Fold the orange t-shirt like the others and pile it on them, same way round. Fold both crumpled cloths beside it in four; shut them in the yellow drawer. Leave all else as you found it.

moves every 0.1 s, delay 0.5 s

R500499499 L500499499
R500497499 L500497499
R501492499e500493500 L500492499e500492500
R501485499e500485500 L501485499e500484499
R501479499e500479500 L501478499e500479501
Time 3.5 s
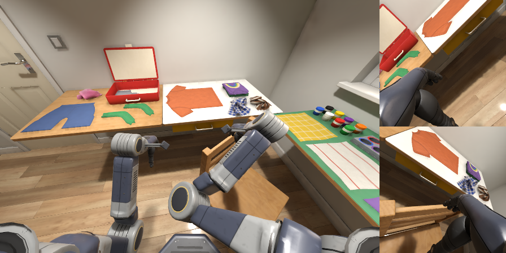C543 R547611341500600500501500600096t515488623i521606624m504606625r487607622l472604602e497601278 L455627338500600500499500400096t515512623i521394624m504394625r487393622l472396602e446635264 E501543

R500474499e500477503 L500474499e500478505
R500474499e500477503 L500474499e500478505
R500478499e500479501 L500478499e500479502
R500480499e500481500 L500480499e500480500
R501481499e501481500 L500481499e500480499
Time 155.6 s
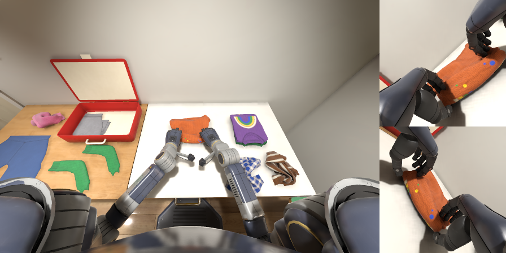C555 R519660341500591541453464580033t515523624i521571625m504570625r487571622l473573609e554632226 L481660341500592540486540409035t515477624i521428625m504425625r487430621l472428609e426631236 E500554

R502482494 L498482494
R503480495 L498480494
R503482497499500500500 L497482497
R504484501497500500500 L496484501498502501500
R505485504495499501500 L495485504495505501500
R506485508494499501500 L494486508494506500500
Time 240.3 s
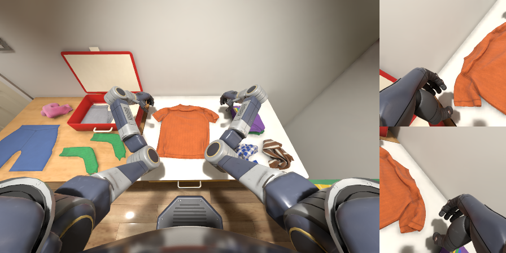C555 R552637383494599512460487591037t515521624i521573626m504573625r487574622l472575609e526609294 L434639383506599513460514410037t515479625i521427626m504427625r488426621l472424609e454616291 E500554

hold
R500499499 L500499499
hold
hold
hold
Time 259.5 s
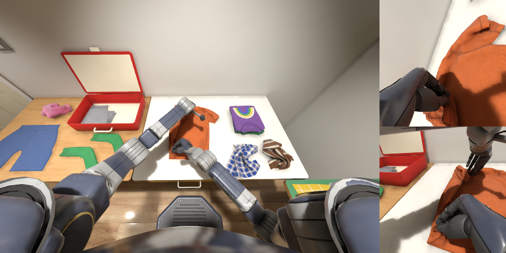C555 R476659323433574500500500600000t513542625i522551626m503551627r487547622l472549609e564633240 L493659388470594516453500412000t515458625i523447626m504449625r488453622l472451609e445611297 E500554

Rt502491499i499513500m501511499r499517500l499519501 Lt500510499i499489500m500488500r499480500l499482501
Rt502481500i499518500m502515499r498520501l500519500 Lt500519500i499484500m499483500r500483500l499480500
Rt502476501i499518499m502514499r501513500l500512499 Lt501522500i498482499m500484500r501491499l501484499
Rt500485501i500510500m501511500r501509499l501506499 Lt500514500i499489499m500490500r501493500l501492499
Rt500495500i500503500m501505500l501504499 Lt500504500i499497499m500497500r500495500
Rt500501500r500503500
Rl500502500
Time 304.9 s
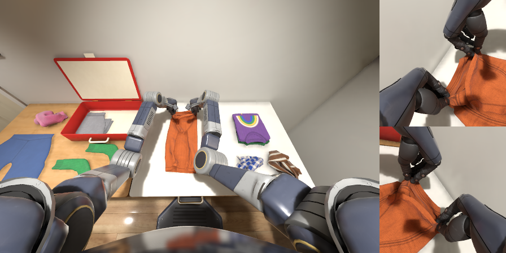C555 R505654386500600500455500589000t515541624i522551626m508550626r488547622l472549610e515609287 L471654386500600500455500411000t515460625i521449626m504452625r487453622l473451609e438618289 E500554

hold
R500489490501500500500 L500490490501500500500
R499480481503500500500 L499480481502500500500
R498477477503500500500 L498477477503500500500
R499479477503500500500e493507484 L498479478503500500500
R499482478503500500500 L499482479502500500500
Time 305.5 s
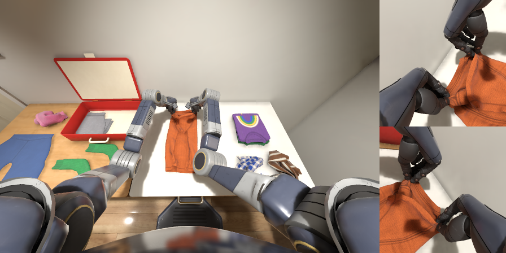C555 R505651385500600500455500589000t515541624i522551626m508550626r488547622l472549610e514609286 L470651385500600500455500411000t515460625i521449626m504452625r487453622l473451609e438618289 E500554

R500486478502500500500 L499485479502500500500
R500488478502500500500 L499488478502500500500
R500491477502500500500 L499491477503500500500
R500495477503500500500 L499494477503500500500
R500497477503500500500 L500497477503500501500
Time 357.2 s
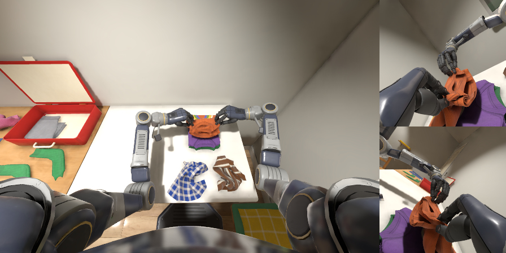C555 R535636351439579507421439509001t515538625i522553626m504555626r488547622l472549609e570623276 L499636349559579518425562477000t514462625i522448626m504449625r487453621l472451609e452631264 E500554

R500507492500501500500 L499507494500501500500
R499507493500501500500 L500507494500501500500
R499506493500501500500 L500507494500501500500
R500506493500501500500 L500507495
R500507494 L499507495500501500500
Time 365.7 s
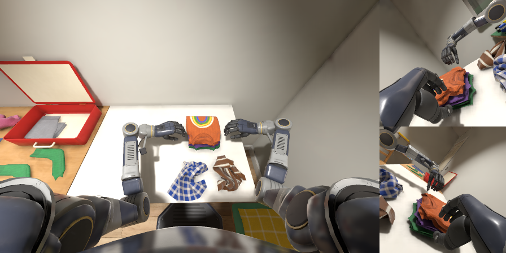C555 R551645338444582510419443514031t515524624i521570625m504570626r488570622l473573609e570628266 L483645336556582514420557481032t515477624i521430625m504429626r488430621l473428609e448633255 E500554

hold
R499500499
hold
hold
B497503500
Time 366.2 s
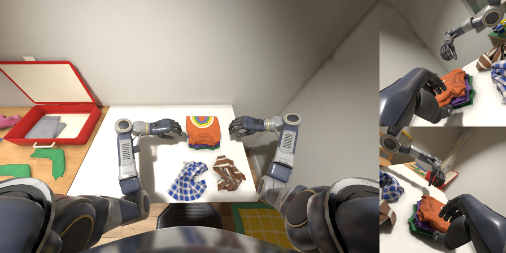C555 R555639337448585509416447514031t515524624i521570625m504570626r488570622l473573609e572627267 L479639334552585513418553480032t515477624i521430625m504429626r488430621l473428609e448633256 E500554

B489511500
B479521499
B470531499
B463537500
L497499498 B461539500
B463537499
B469531499
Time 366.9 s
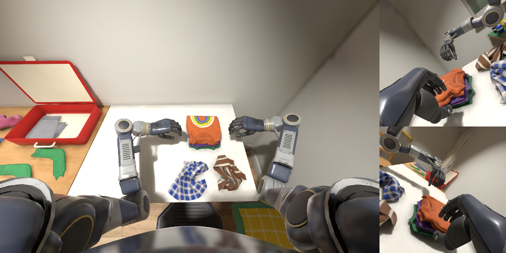C555 R554640336448585509417447514031t515524624i521570625m504570626r488570622l473573609e571627265 L479640333551585512418553480032t515477624i521430625m504429626r488430621l473428609e447633254 E500554

B478522500
B489511500
hold
hold
hold
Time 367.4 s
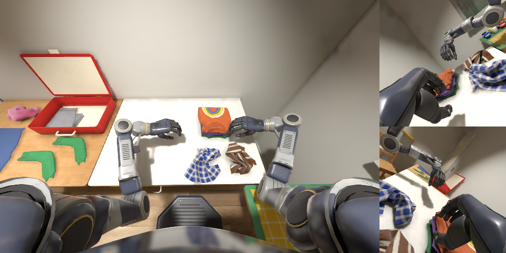C555 R555639337448585509416447514031t515524624i521570625m504570626r488570622l473573609e573627267 L479639334552584513418554480032t515477624i521430625m504429626r488430621l473428609e449633257 E500554

hold
hold
hold
hold
hold
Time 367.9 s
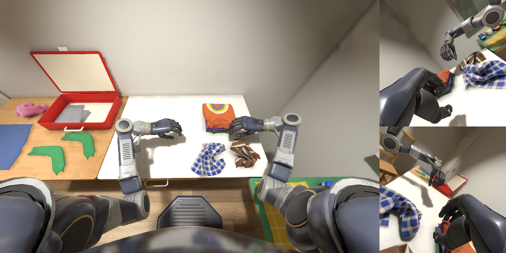C555 R555639337448585509416447514031t515524624i521570625m504570626r488570622l473573609e573627267 L479639334552585513418553480032t515477624i521430625m504429626r488430621l473428609e449633257 E500554

R500498497500500498500t500503500i500497500m500497499r500497500l500497500 L503500490499499503500t500495500i500505500m500506500r500504500l500505500
R499496495499500496500t500506499i500498500 L506499479498498506500
R499495493499500496500t500502500m500497500 L508500475498497508500t500498500i500502500m500502500r500505500
R499496492499500496500t500506499i500497500m500498500e502501495 L509501476498497508500t500492498i500504499m500502499
R499497492499500495500t501514496i500492498m500496499e504501494 L510502478498497507500t500500499i500501500
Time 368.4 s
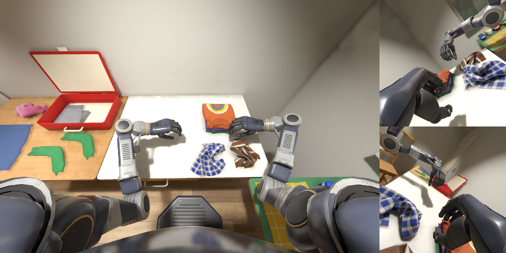C555 R555639337448585509416447514031t515524624i521570625m504570626r488570622l473573609e572627267 L479639334552585513418553480032t515477624i521430625m504429626r488430621l473428609e448633256 E500554

R500497493499500495500t500502500i500499500m500499500e503501494 L510503479498497507500t500494498i500503499m500503499
R500498492500500496500t499495502i500502501m500501501e502501494 L511504480498497507500t501491498i500505499m500504499
R499498491499500496500m500502501e502501493 L511504481498497507500t501488497i500506498m500504499
R499498491499500495500e502501494 L512505481497497507500
R499499491499500495500t500498500e502501494 L512505482497498508500t499509502i500496501m500497501
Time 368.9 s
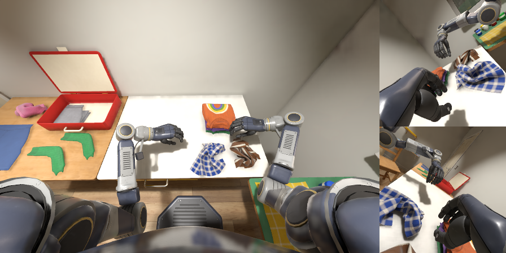C555 R555638335453588508413452515024t515528624i521567625m504567625r488567622l473570609e572627265 L482640325542590512413543475023t515472624i521434625m504434625r488435621l473433609e447634246 E500554

R499500490499500494500e502501493 L513507483498498508500
R498500490499500493500e501501493 L514509484497497508500t499511503i500495502
R498499489499500493500e501501493 L515511484497497508500
R498500488499500493500e501501493 L516513485497497508500
R498502487499500493500e500502492 L517516486497497508500
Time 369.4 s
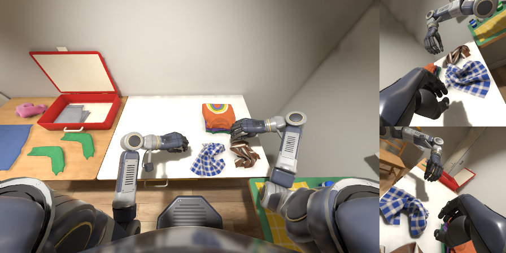C555 R555637330461592507409461515024t515528625i521567626m504566625r488567622l473570609e573628262 L488642314528595510410530468004t516459621i521441623m504439624r488435621l473433609e443634235 E500554

R499502488498500493500e499502493 L516516487497497508500
R499501492499500496500e500501496 L509510492498498505500
hold
L500500499
hold
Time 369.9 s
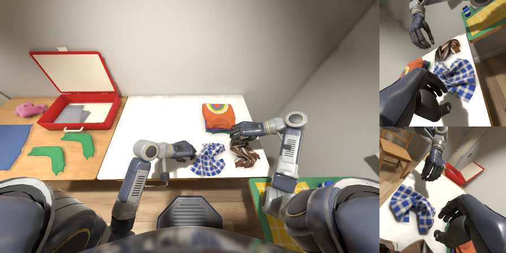C555 R555638325473596505405473516025t515527624i521567626m504567625r488567622l473570609e574629258 L496648305512599505408513462021t515471624i521435625m504435625r488435621l473433609e439633231 E500554

L500500499
L502506501500497501500
L505512502499493502500
L506514502499491502500
L505513502499491501500
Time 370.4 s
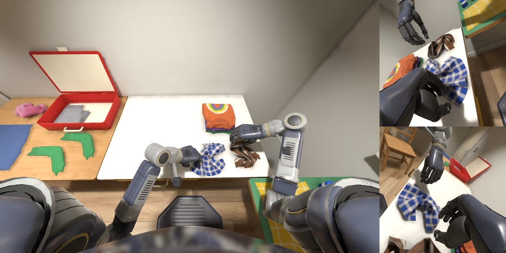C555 R555638322479598503404479517025t515527624i521567626m504567625r488567622l473570609e573629255 L500653302505600502409505459021t515471624i521435625m504435625r488435621l473433609e438633231 E500554

L504512501499492502500
L503510500499493502500
L502508500500495501500
L501507500
L500507500
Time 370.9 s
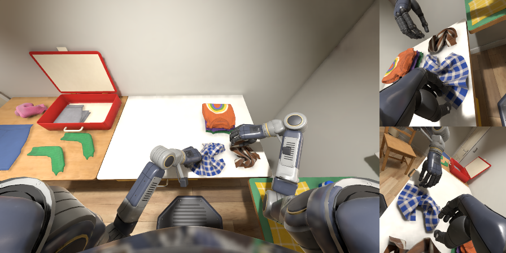C555 R555638322479598503404479517025t515527624i521567626m504567625r488567622l473570609e573629255 L502658303502600501413502450021t515471624i521435625m504435625r488435621l473433609e437633231 E500554

L500506500
L500505500
L500504499
L499502499
L499501499
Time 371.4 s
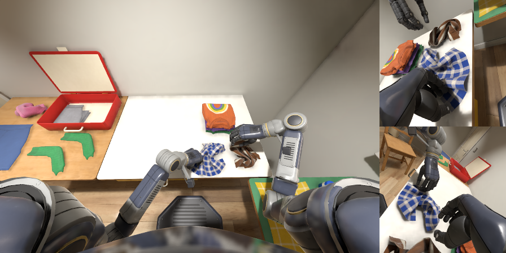C555 R555638322479598503404479517025t515527624i521567626m504567625r488567622l473570609e573629255 L503663304500600500418500442021t515471624i521435625m504435625r488435621l473433609e437633231 E500554

hold
hold
Lt500498500i500502500m500502500r500502500l500502500
Lt500496500i500505500m500504500r500504500l500504500
Lm500504500l500504500
Lt500496500i500505500m500504500r500504500l500504500
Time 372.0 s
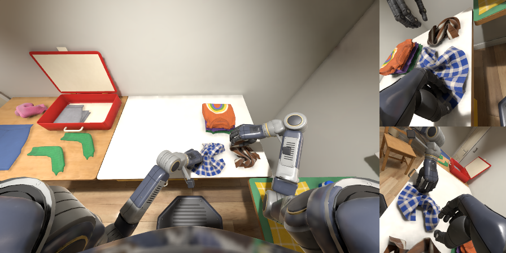C555 R555638322479598503404479517025t515527624i521567626m504567625r488567622l473570609e573629256 L504665304500600500418500442020t515471624i521436625m504436625r488435621l473433609e436633231 E500554

Lt500496500i500505500m500505500r500504500l500504500
Li500505500r500504500l500504500
Lt500496500i500506500m500505500r500504500l500504500
Lt500496500i500506500m500505500r500504500l500504500
Lt500496500i500506499m500505500r500504500l500504500
Lt500496500i500507499m500505500r500504500l500504500
Lt500496500m500505500r500505500l500504500
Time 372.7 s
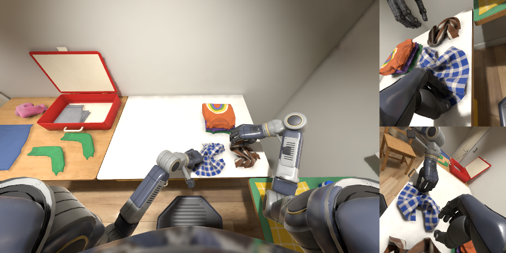C555 R555638322479598503404479517025t515527624i521567626m504567625r488567622l473570609e573629255 L504665304500600500418500442009t515466624i521442626m504442625r488441621l472439609e436633231 E500554

Lt500495500m500505500r500505500l500504500
Lt500494498m500502499r500505500l500506500
Lt502478492i498513495m501506497
Lt504465483i497520491m501510494
Lt505460479i497523489m501512494
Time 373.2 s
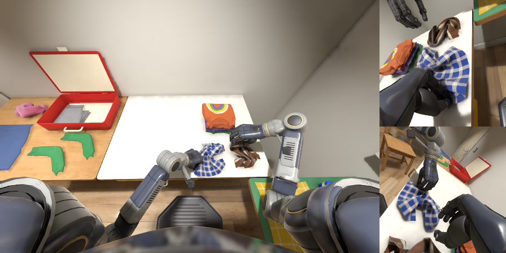C555 R555638322479598503404479517025t515527624i521567626m504567625r488567622l473570609e573629256 L504665304500600500418500442000t515463625i521448626m504448626r488447621l472445609e436633231 E500554

hold
Lt506462479m502511494
Li496521489
Lm502512494
Lt506465480
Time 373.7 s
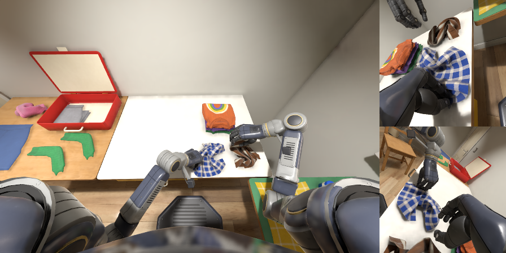C555 R555638322479598503404479517025t515527624i521567626m504567625r488567622l473570609e573629256 L504665304500600500418500442000t515461625i521450625m503450625r488453622l472451609e436633231 E500554

hold
hold
hold
hold
hold
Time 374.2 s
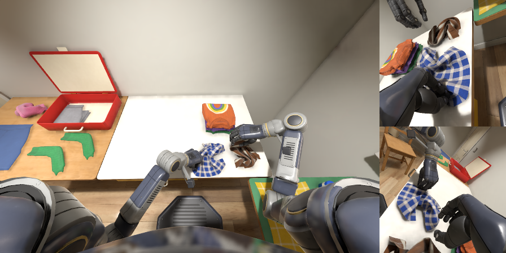C555 R555638322479598503404479517025t515527624i521567626m504567625r488567622l473570609e573629256 L504665304500600500418500442000t514457624i522452625m508449626r488453621l472451609e436633231 E500554

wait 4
L498499499
L497496500
L496494501
L496492501
L495492501
L494492502
L493493502500499500500
L491493502500498500500
L489493503500497500500
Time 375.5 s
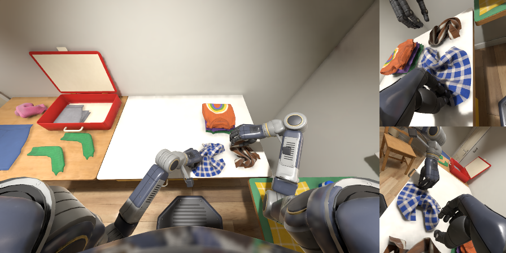C555 R555638322479598503404479517025t515527624i521567626m504567625r488567622l473570609e573629255 L502663304500600500418500442000t514457624i522452625m508449626r488453621l472451609e437633231 E500554

L488493503500497500500
L487493504500497500500
L486494504500497500500
L485494504500497500500
L485494505500497500500
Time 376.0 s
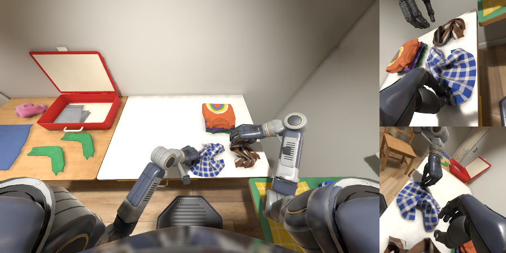C555 R555638322479598503404479517025t515527624i521567626m504567625r488567622l473570609e573629255 L499659306500600500419500441000t514457624i522452625m508449627r488453621l472451609e437633231 E500554

L490496503
hold
hold
hold
hold
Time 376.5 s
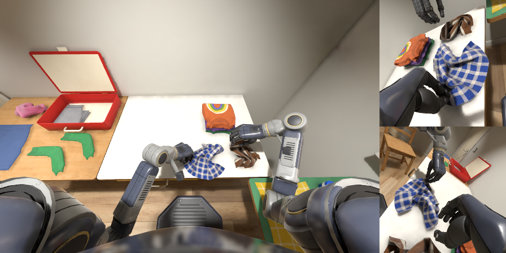C555 R555638322479598503404479517025t515527624i521567626m504567625r488567622l473570609e573629255 L491656308500600500423500436000t514457624i522451625m508449627r488453621l472451609e438633230 E500554

hold
hold
L500500500
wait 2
L499500499
R499500498500500499500t500501500i500498500r500498500l500497500
R494502490500501497500t501506499i500496499m500498499
R489505481499503496500t500501500i500499500m500499500l500498500e488506482
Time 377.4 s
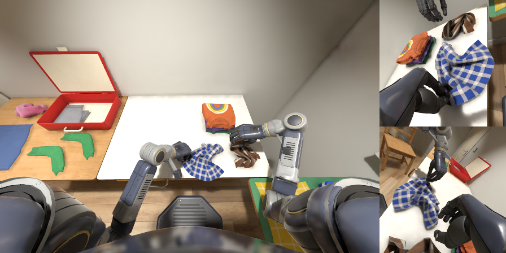C555 R555638322479598503404479517025t515527624i521567626m504567625r488567622l473570609e573629255 L490655309500600500423500436000t514457624i522451625m508449627r488453621l472451609e438633230 E500554

R487506478499503496500t500501500m500499500
R488507479499503496500i500501500
R488508480499503496500
R488508482499504495500
R487508483499504495500
R487509484499503496500
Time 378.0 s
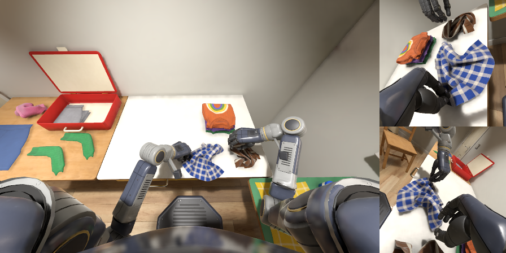C555 R553640318483598503403482519020t515530624i521564625m504565625r488566622l473567609e570631251 L490655309500600500423500436000t514457624i522451625m508449627r488453621l472451609e438633230 E500554

R488510486499503496500
R488511487499503496500
R488512488499503497500
R488513489499503497500
R488513490499503497500
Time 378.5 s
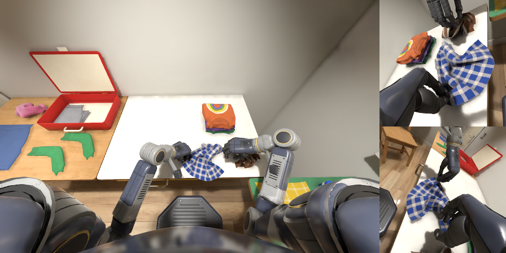C555 R546645307492600502404491526021t515529624i521565625m504565625r488565622l473567609e556634242 L490655309500600500423500436000t514457624i522451625m508449627r488453621l472451609e438633230 E500554

R489513491499502497500
R493508494
hold
hold
hold
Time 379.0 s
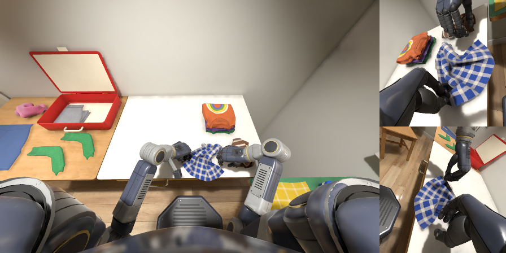C555 R540652300498600501405498532021t515529624i521565625m504565625r488565622l473567609e538633235 L490655309500600500423500436000t514457624i522451625m508449627r488453621l472451609e439633230 E500554

hold
hold
R500500500
hold
hold
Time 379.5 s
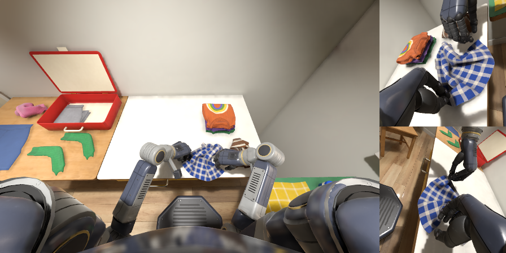C555 R537655299500600500406500533021t515529624i521565625m504565625r488565622l473567609e532631231 L490655309500600500423500436000t514457624i522451625m508449627r488453621l472451609e439633230 E500554

hold
R498506498500498500500
R495513497500495500500
R494514496500493500500
R495512497500493500500
R497511498
R499509499
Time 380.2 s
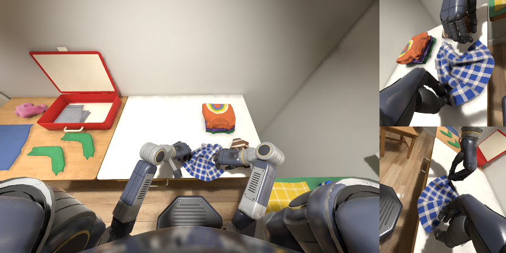C555 R537655299500600500406500533021t515529624i521565625m504565625r488565622l473567609e532631232 L490655309500600500423500436000t514457624i522451625m508449627r488453621l472451609e439633230 E500554

R499508499
R499507499
R499506499
R500504499
R500502499
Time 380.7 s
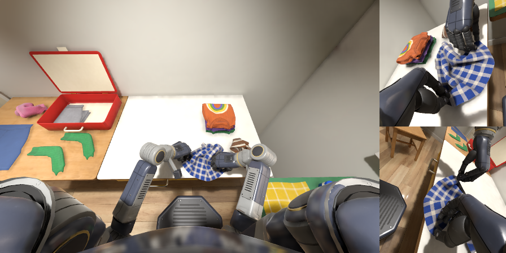C555 R535662298500600500403500524021t515529624i521565625m504565625r488565622l473567609e531631230 L490655309500600500423500436000t514457624i522451625m508449627r488453621l472451609e439633230 E500554

hold
Rm500499500
hold
hold
hold
Rt500505500i500496500m500496500r500495500l500495500
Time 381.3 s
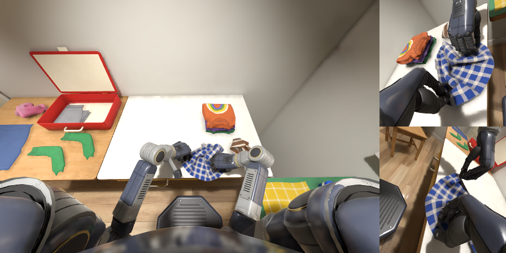C555 R535665298500600500403500524021t515529624i521565625m504565625r488565622l473567609e530630230 L490655309500600500423500436000t514457624i522451625m508449627r488453621l472451609e439633230 E500554

hold
Ri500496500m500496500r500495500l500495500
Rt500505500i500495500m500496500r500495500l500495500
Rt501505500m500496500r500495500l500495500
Rt501505500i500495500m500495500r500495500l500495500
Rt501506500i500495500m500495500r500495500l500495500
Rt500506500i500495500m500495500r500495500l500495500
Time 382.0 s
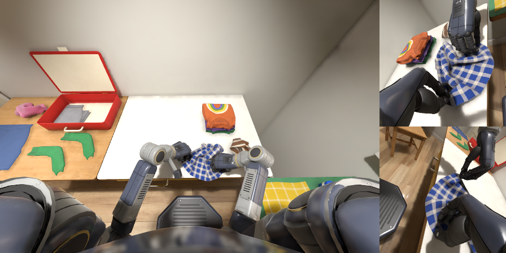C555 R535665298501600500403501524016t515531624i521562625m504562625r488562622l473564609e530630229 L490655309500600500423500436000t514457624i522451625m508449627r488453621l472451609e439633230 E500554

Rt500507500i500494500m500495500r500495500l500495500
Rt500508500i500494500m500495500r500495500l500495500
Rt500503499i500494499m500495500r500495500l500495500
Rt501505498i500497499m500499500
Rt502521492i499490496m500496498
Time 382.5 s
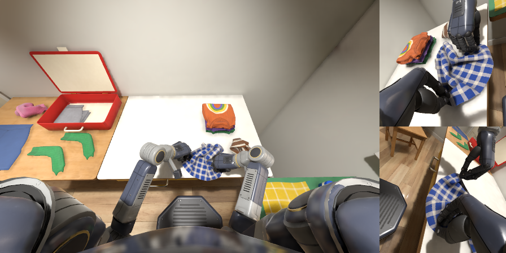C555 R535665298501600500403501524007t515535625i521557625m504556625r488556622l473557609e530630229 L490655309500600500423500436000t514457624i522451625m508449627r488453621l472451609e439633230 E500554

Rt504534484i498483492m501493495
Rt506541478i497480489m501490494
Ri497480490
Rt506536480
hold
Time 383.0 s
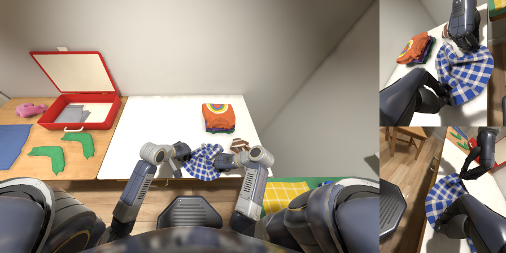C555 R535665298501600500403501524000t514539626i521549625m504549626r488547622l472549609e530630230 L490655309500600500423500436000t514457624i522451625m508449627r488453621l472451609e439633230 E500554

Rm498491495
L500500499
hold
hold
Ri496479489m502490495
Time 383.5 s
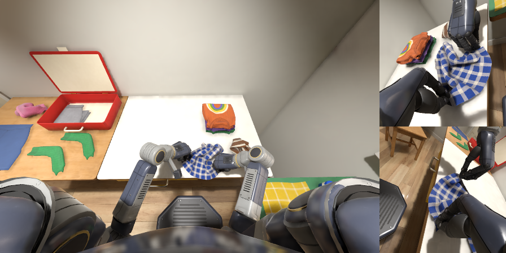C555 R535665298500600500403500524000t515546624i522550626m507549625r488547622l473549609e530630229 L490655309500600500423500436000t514457624i522451625m508449627r488453621l472451609e439633230 E500554

hold
hold
Rt507530482
hold
hold
